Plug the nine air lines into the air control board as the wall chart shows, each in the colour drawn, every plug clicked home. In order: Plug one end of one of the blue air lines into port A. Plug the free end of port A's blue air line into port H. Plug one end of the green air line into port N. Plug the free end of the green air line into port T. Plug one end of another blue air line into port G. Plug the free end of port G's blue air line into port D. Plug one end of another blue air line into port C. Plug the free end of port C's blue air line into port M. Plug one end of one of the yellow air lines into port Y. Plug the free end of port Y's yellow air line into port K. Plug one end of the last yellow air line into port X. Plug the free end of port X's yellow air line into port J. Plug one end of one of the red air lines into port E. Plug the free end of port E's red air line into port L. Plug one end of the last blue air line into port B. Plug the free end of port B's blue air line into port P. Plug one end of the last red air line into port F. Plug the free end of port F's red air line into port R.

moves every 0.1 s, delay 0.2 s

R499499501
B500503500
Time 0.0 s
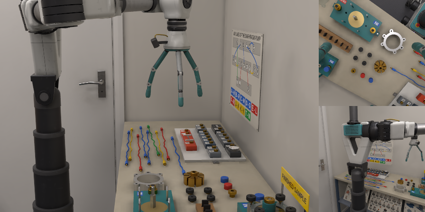C512 R514560573500600500489500599175t500404700i583548700m417548700e442492517

B498512500
B496524499
B495536498
B494547498
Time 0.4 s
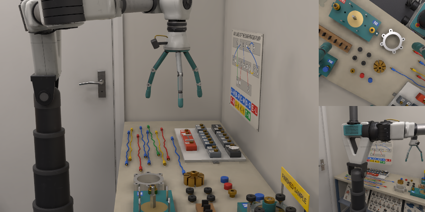C512 R513561576500600501490499599175t500404700i583548700m417548700e441492522

B493555498
R498497506 B492560498
B491562497
B491563497
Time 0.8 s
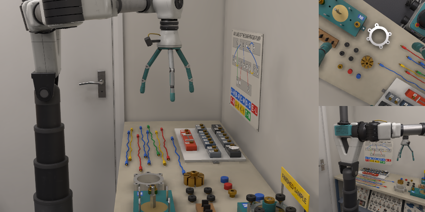C512 R507560600500600500490500599175t500404700i583548700m417548700e436491545

B491562497
B492558498
B492552498
B494545498
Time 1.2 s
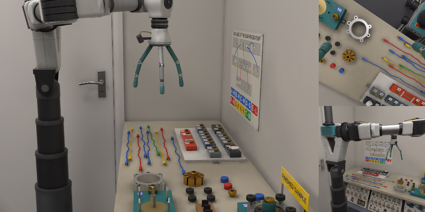C512 R500560626500600500491500600175t500404700i583548700m417548700e427492570

B495536499
B497525499
B498512499
hold
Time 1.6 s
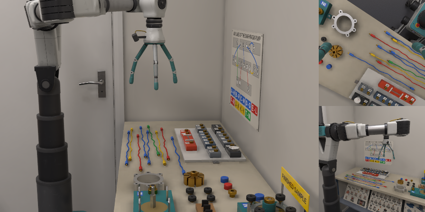C512 R496560642500600500491500600175t500404700i583548700m417548700e422492586

hold
hold
hold
hold
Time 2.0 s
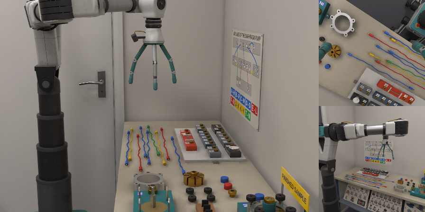C512 R496561640500600500492500600175t500404700i583548700m417548700e421492586

hold
hold
hold
hold
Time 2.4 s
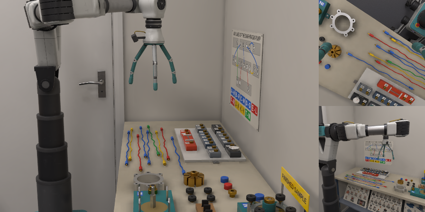C512 R495560641500600500492500600175t500404700i583548700m417548700e422492587

hold
hold
R499502501e499509499
R499508501e499518499
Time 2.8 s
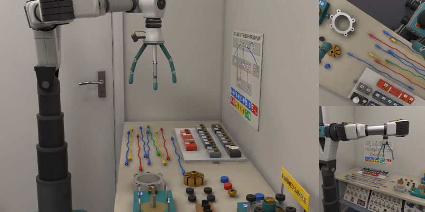C512 R495560641500600500491500600175t500404700i583548700m417548700e422492586

R498515501e498527498
R499521501e499534499
R499527501e499539499
R499533501e499542499
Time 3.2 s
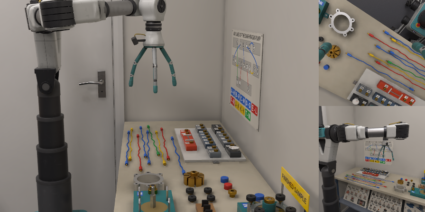C512 R495565641500600500491500600175t500404700i583548700m417548700e422499586

R499533501e499541499
R498532502e499539499
R498529501e499537499
R499529501e499536499
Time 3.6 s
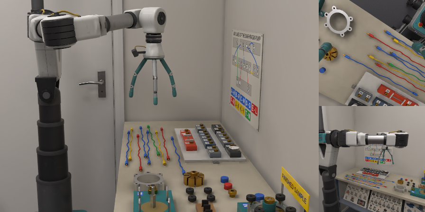C512 R495576641500600500491500600175t500404700i583548700m417548700e423513586

R499529501e500536499
R499530501e500536499
R499528501e500535499
R499528501e500535499
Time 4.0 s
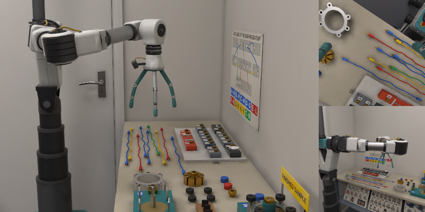C512 R495587641500600500491500600175t500404700i583548700m417548700e423525586

R499527501e500535499
R499528501e500535499
R498528501e500535499
R498526501e500535499
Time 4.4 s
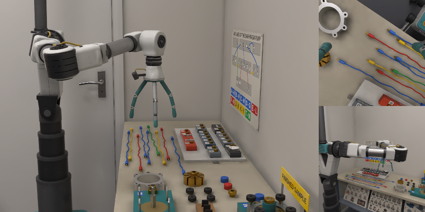C512 R496597641500600500492500600175t500404700i583548700m417548700e423537586

R499523501e501534499
R499517501e501531499
R499510501e500524499
hold
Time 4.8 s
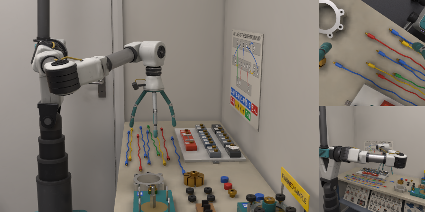C512 R495605641500600500491500600175t500404700i583548700m417548700e424549586

hold
hold
hold
hold
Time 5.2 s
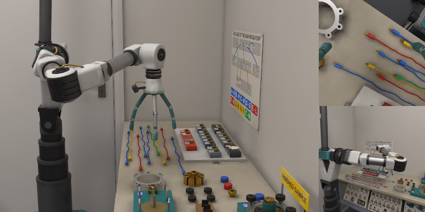C512 R495606641500600500491500600175t500404700i583548700m417548700e424552586

hold
Rt500504499i497498499m503498499
Rt500508501i491495502m509495502
Rt500526506i478487506m522487506
Rt500526505i478487505m522487505
Rt500526504i478487504m522487504
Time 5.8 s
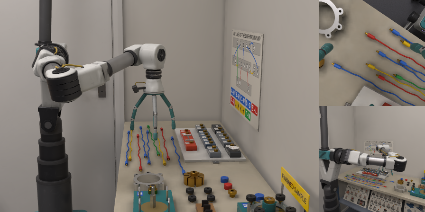C512 R495606641500600500491500600164t500411700i576544701m424544701e424552586

Rt500526502i478487502m522487502
Rt500526500i478487500m522487500
Rt500526498i478487499m522487499
Rt500520497i481489497m519489497
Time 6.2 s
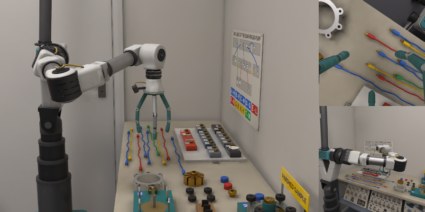C512 R495606641500600500491500600089t500451706i545526706m455526706e424552586

Rt500516496i485492497m515492497
Rt500511496i490494496m510494496
Rt500507497i493496496m507496496
hold
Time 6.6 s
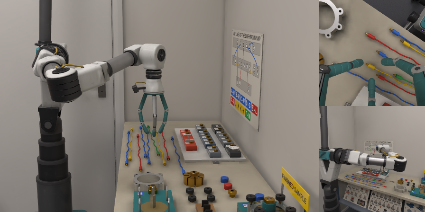C512 R495606641500600500491500600034t500478702i521512703m479512703e424552586

Ri498499499m502499499
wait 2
R498498503
hold
R498497503
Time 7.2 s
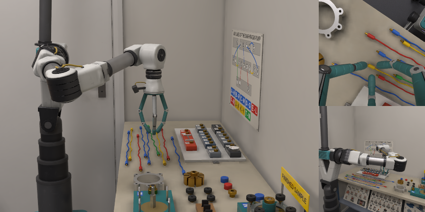C512 R495606641500600500492500600022t500482700i515509700m485509700e424552586

hold
hold
hold
R499499501
hold
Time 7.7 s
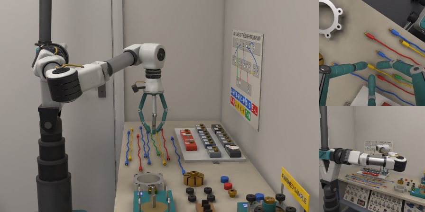C512 R495606642500600500491500600022t500482700i515509700m485509700e425552586

R501500503500500499500
R505501505500501498500
R509503508500502496500
R514505510500502494500
R518506513501502492500
R522507517501502490500e506504503
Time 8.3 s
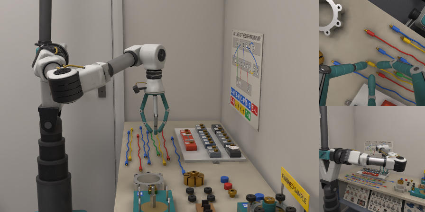C512 R498607643504600500493500600022t500482700i515509700m485509700e426553587

R525508521502503489500e509504505
R529508525502503487500e508505504
R532508530503503486500e511507506
R534507535504502484500e512508507
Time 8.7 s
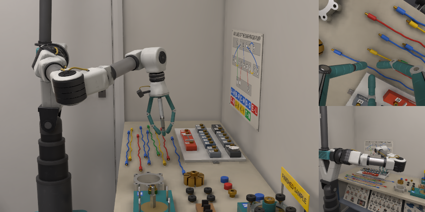C512 R508610650515599502496499600022t500482700i515509700m485509700e429555589

R535505541505501482500e513510508
R536503547507500481500e514510509
R535501554509498479500e514511510
R532499560510496479500e513512510
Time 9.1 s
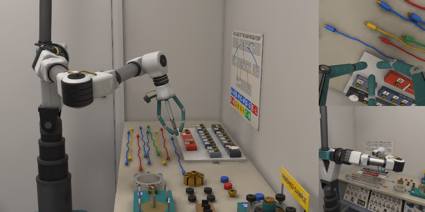C512 R521612663534594506497494600022t500482700i515509700m485509700e435558592

R524503556512496480500e506511506
R514511547513497483500e497509500
R504520538515496485500e487506493
R494524536516494487500e482505490
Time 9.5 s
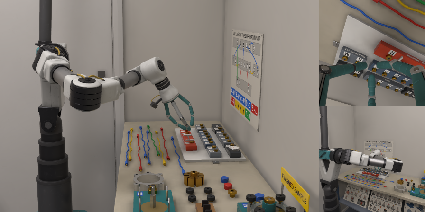C512 R532613682553583519491483598022t500482700i515509700m485509700e439562595

R483525538518491489500e479504489
R472524541518488491500e478503488
R477508527514483488500e474495485
R491484504507479482500e468484481
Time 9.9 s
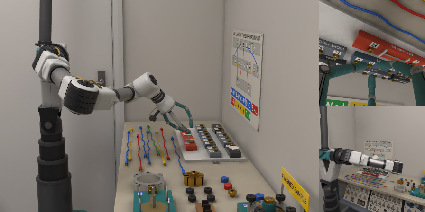C512 R529621696561569539480466592022t500483700i515509700m485509700e434564593

R503464483501477475500e462474478
R505453472497476471500
R500450469495475468500
R492449467494475467500
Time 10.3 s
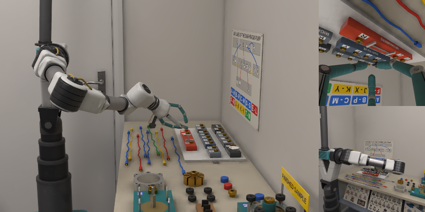C512 R528612695564552557450471582022t500483700i515509700m485509700e423557586

R482451465493475467500
R473452464492475467500
R464455463492474467500
R455458462491474467500e448480492
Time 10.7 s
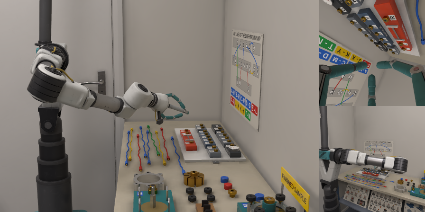C512 R523594685561533572423503564022t500483700i515509700m485509700e407549581

R446462462491475467500e446483496
R438466462492475468500e444487498
R435477480494473474500e463494501
R440496521496467488500e502505500
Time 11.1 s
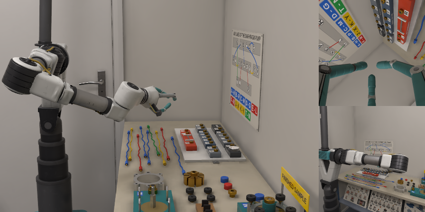C512 R506580672549521585417540538022t500483700i515509700m485509700e388542579

R446515558495461503500e543514500
R449530576491459514500
R448539572486460518500
R446543560480462518500e578515513
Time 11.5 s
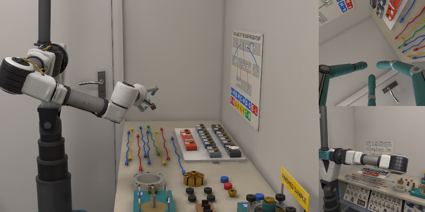C512 R484583685513524596411546500022t500483700i515509700m485509700e395545579

R448546545475465516500e575510518
R453548530470468514500e572503522
R457550515466471512500
R462550502462473509500
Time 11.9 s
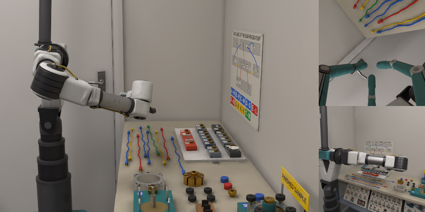C512 R464600701467545583414522454022t500483700i515509700m485509700e420549584

R471549491459476505500
R481545482457479501500
R493540475457483497500
R504533471457486493500e548491537
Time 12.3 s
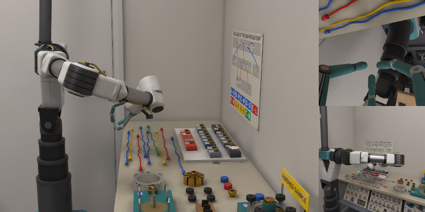C512 R452619696443570543430488429022t500483700i515509700m485509700e442548595

R514527470459489489500e543490537
R522520470460491485500e539489537
R528514472463493483500e535486536
R532507475466495481500e531488536
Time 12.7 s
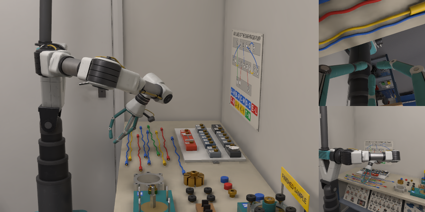C512 R455630683448586497437460433022t500483700i515509700m485509700e457544607

R535502478469496480500
R536497482472497479500
R536493485475497479500
R534490489479498479500e517489528
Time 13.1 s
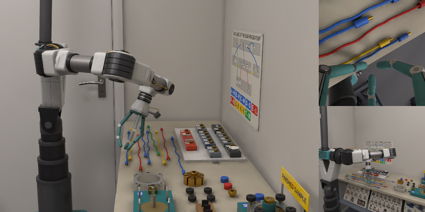C512 R468633672469587462430452447022t500483700i515509700m485509700e467540620

R532488492482498480500e514491524
R528488494485499482500
R525488496487499484500
R521489498490499486500
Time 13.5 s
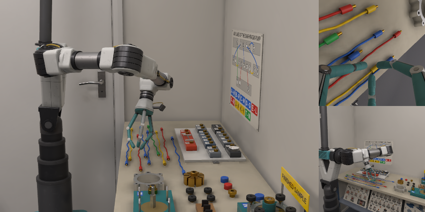C512 R481629667489581443421458456022t500483700i515509700m485509700e473536629

R516491499492499489500
R511492500494499492500
R507494500496500495500
R503496501498500497500
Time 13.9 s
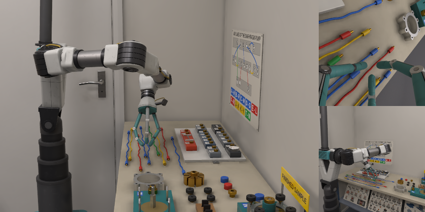C512 R488626666501576434416465459022t500483700i515509700m485509700e475534634

hold
hold
hold
R499506492e497499494
R500514482500501500500e495497491
